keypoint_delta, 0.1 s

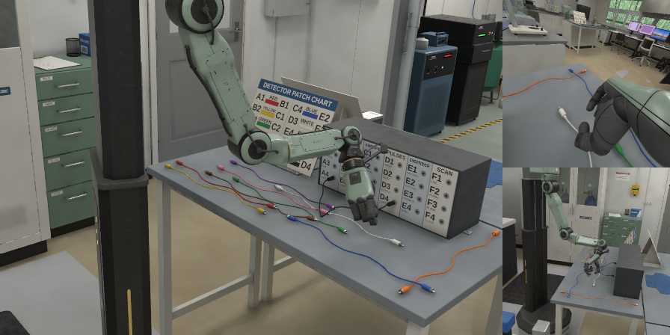R 399 773 1537, 39 91 -9, -23 1 -97, 16, tips 22 32 129, 23 81 131, 8 53 89, -13 48 80. Base. Camera 831, 2 37 93, 100 -4 0

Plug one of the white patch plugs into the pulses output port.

R526505489502500490490500485t500500500i501499500m500500500r500500500 B500500500
